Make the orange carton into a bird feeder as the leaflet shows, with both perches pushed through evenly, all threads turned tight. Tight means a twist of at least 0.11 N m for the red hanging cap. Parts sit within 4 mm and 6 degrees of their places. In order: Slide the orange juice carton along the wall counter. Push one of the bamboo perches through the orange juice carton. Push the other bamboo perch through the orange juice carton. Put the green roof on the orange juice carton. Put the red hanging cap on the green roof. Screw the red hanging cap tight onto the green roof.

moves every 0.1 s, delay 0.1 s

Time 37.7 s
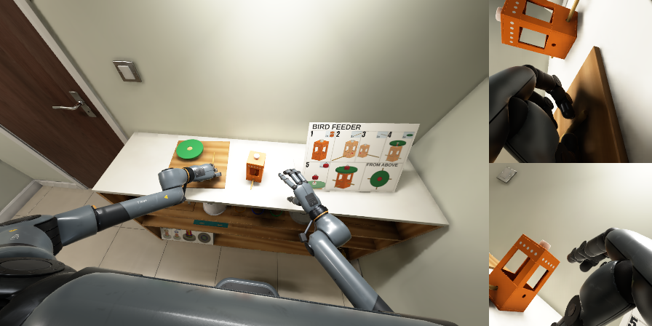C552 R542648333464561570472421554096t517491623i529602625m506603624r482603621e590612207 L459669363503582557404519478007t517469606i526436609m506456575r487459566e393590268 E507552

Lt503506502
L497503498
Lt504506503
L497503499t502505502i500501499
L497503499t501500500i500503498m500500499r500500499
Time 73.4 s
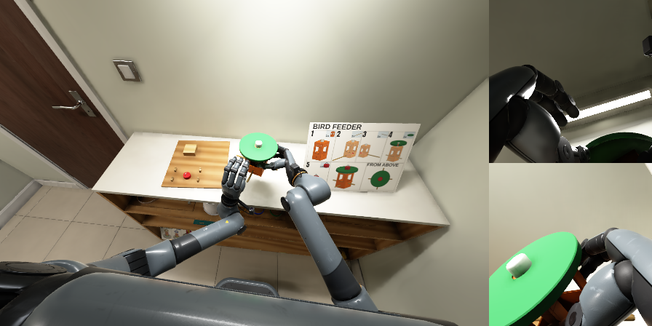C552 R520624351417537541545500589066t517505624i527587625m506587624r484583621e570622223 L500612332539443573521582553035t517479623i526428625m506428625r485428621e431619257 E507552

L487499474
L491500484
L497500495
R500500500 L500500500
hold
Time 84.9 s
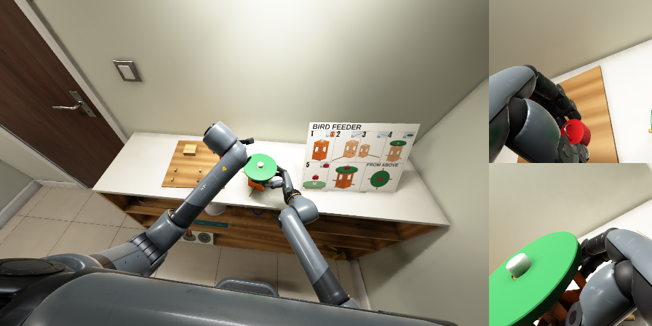C552 R524652349421539546551500586066t517505624i527587625m506587624r484582621e565622220 L482627356500600501534501406025t516477624i525435625m506436624r487458557e439617267 E507552

Ri500490500 L548500496499486500500e522486531
Ri500490500 L549501497500485500500e532487524
Ri500490500 L548502497500486499500e539489515
Ri500490500 L541504496499490499500
Ri500490500 L532505497500494500500
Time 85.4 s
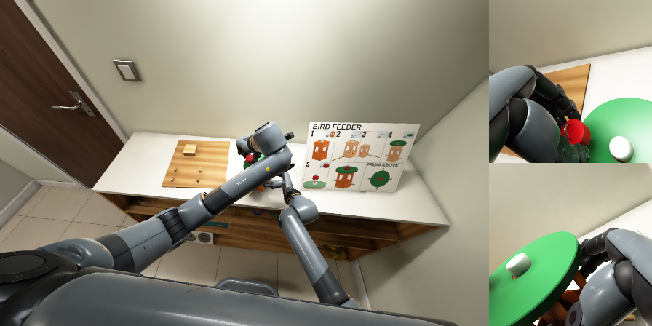C552 R524652349421539547551500586066t517505624i527587625m506587624r484582621e565622219 L507627354500600500558500418025t516477624i525435625m506436624r487458557e453610281 E507552

Ri500490500 L525506498
Ri500490500 L516506499
Ri500490500 L507503500500500499500
Ri500490500
Ri500490500 L500500500
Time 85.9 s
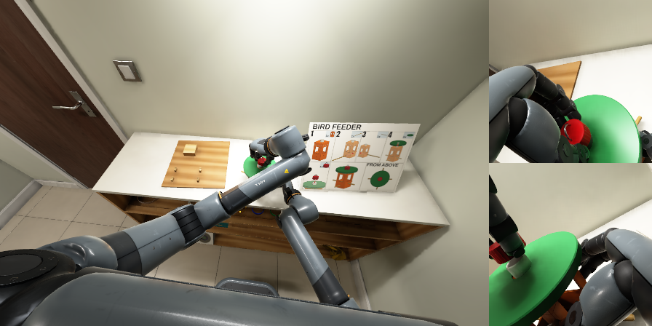C552 R524652349421539547551500586066t517505624i527587625m506587624r484582621e565622220 L517630354500600501561501421025t516477624i525435625m506436624r487458557e463608282 E507552

Ri500490500
Ri500490500 L499502500
Ri500490500 L497504501
Ri500490500 L497505501
Ri500490500 L498505501
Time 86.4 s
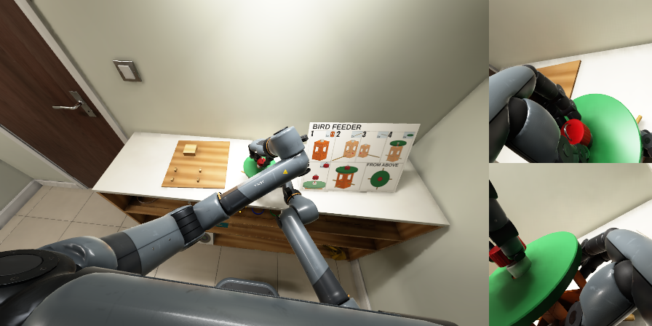C552 R524652349421539547551500586066t517505624i527587625m506587624r484582621e565622220 L516631354500600500561500420025t516477624i525435625m506436624r487458557e463608281 E507552

Ri500490500 L499505500
Rt502519499i500490500 L499505500
Ri500490500 L500505500
Ri500490500 L500505501
Rt501519499i500490500 L500504500
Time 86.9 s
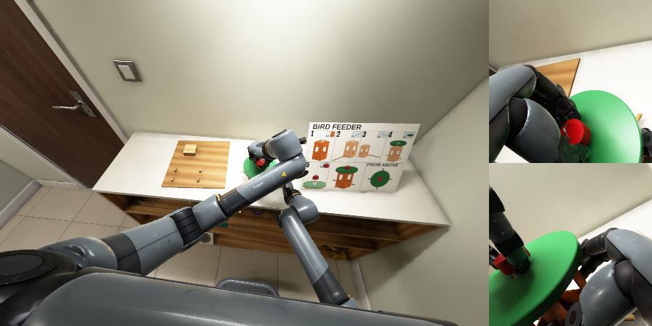C552 R524652349421539547551500586066t517505624i527587625m506587624r484582621e565622219 L516633354500600501561500420025t516477624i525435625m506436624r487458557e462609280 E507552

Ri500490500
Ri500490500
Ri500490500
Ri500490500
Ri500490500 L500502500499505500500t503483496i499510497r500499500
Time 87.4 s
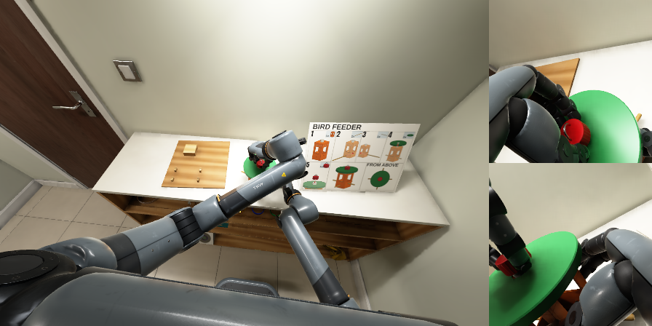C552 R524652349421539547551500586066t517505624i527587625m506587624r484582621e565622220 L516634354500600501561501420025t516477624i525435625m506436624r487458557e462609280 E507552

Ri500490500 L500502500499513500500m500507498
Ri500490500 L500502500500523500500t503482496
Ri500490500 L500502500500534500500t502482496e458500508
Ri500490500 L500502500500541500500e450496511
Ri500490500 L500502501500542500500
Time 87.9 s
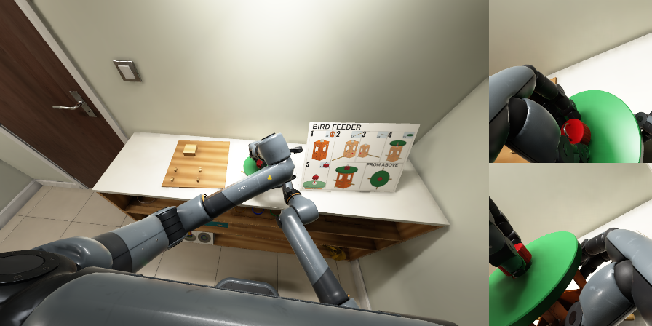C552 R524652349421539547551500586065t517505624i527587625m506588624r484582621e565622220 L516634354500600501524501403024t517477624i525435625m506436624r486457557e451610282 E507552

Ri500490500 L500502501499543500500
Ri500490500 L500502501499542500500e464490505
Ri500490500 L500502501500543500500
Ri500490500 L500502501500543500500
Ri500490500 L500502501500542499500
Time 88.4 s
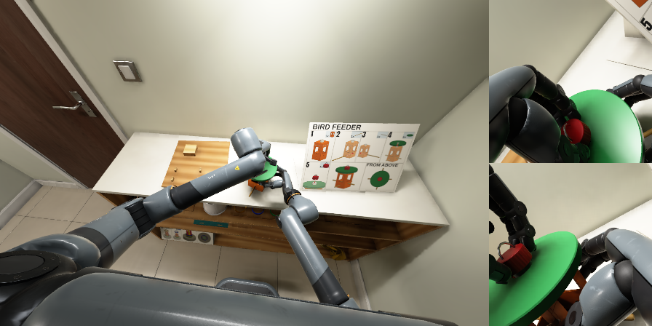C552 R524652349421539547551500586065t517505624i527587625m506588624r484582621e565622220 L516634354499600500448500415024t517477624i525435625m506436624r486457557e431605285 E507552

Ri500490500 L500502501500542499500
Ri500490500 L500502501500542500500
Ri500490500 L500502502500542500500t500482496i499510497m500506498
Ri500490500 L500502502499542500500
Ri500490500 L500502501499542500500
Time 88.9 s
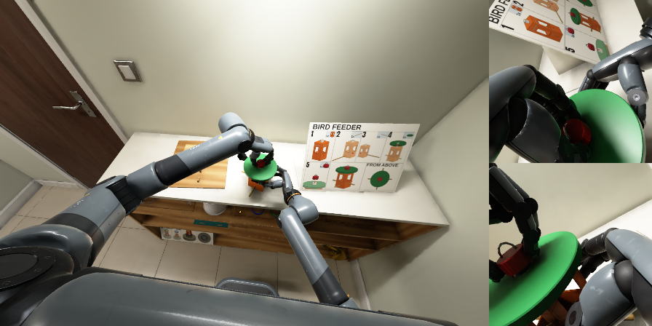C552 R524652349421539547551500586065t518506624i527587625m506588624r484582621e565622220 L517634354500600501403500476024t517477624i525435625m506436624r486457557e423594294 E507552

Rt500518499i500490500 L501502501500542500500
Ri500490500 L501502501500542500500
Ri500489500m500492499 L501502501500542500500
Ri500489499 L501503501500542500500
Ri500489499 L501503501500543501500
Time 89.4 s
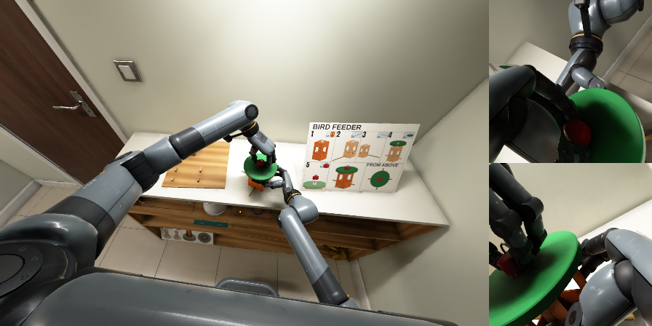C552 R524652349421539547551500586065t518506624i527588625m506588624r484582621e565622220 L517634354500600501414500551024t517477624i525435625m506436624r486457557e435583305 E507552

Ri500489500 L501503500500543501500
Ri500489500 L502503500500543501500
Ri500489500 L502503500500543501500
Ri500489500r500497500 L502503500500537500500e547476501
Ri500489500 L502503500500530500500
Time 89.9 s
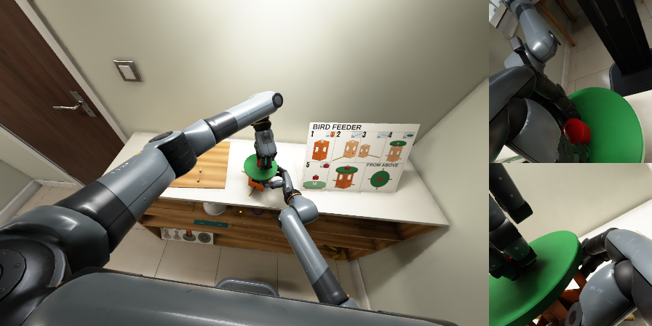C552 R524652349421539547551500586065t518506624i527588625m506588624r484582621e565622220 L517634353500600500475500597024t517477624i525435625m506436624r486457557e460573310 E507552

Ri500489500 L501503501500519501500
Ri500489500
Ri500489500
Rt499518499i500489500 L501503500500501500500
Ri500489500
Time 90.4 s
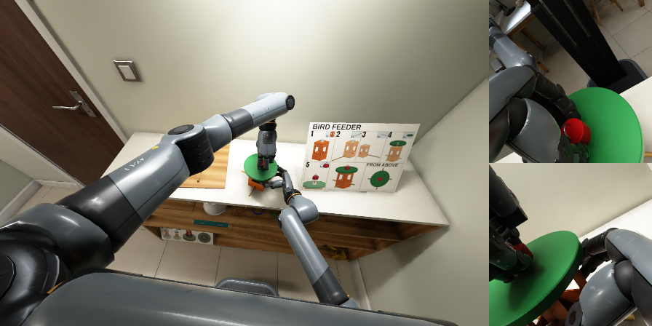C552 R524652349421539547551500586065t518506624i527588625m506588624r484582621e565622220 L517634353500600500497500600024t517477624i525435625m506436625r486457557e471567309 E507552

Ri500489500 Lt500491498i500506499m500503499
Ri500489500 Lt501500500i500501500m500501500
Ri501489500 Lt500501500i500499500m500499500
Ri501489500 Lt500502500i500499500m500498500
Ri501489500 Lt499502500i500498500m500498500
Ri501490500 Lt499502500i500498500m500497500
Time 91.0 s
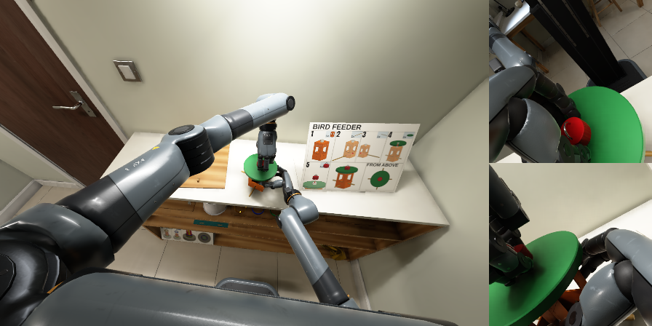C552 R524652349421539547551500586065t517506624i527587625m506588624r484582621e565622220 L517634353500600500498500600029t517479624i525433625m506434625r486457557e471567309 E507552

Ri501490500 Lt500507500i501490499m500491500r500501504
Ri501490500 Li501488499m500489500r500501505
Ri501490500 Lt500504500i501492500r500501505
Ri501490500 Li500498500r500501505
Rt500519499i501490500 Lt500499500r500501504
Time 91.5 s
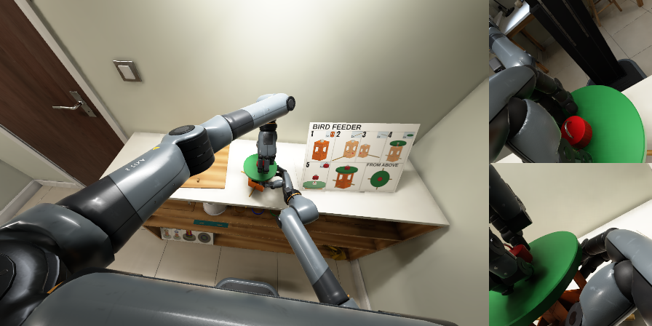C552 R524652349421539547551500586065t517505624i527587625m506588624r484582621e565622219 L517635353500600500498500600047t517485624i526421625m506423625r487458562e471567309 E507552

Ri501490500 Lr500501504
Ri501490500
Ri501490500
Ri501490500 L499501501500494500500
Ri501490500 L499502501500484500500
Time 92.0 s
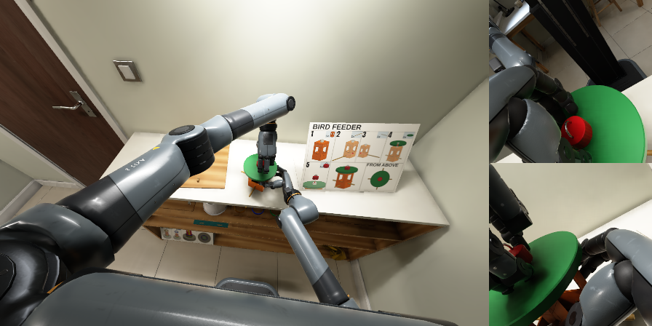C552 R524652349421539547551500586065t517505624i527587625m506588624r484582621e565622220 L517635353500600500497500600046t517484624i526422625m506422625r487459567e471567309 E507552

Ri501490500 L498502502500471500500
Ri501490500 L498501501500459499500
Ri501490500 L498501501500451499500e435521499
Ri501490500 L499501501500449499500
Rt501519499i501490500 L500501500499448499500
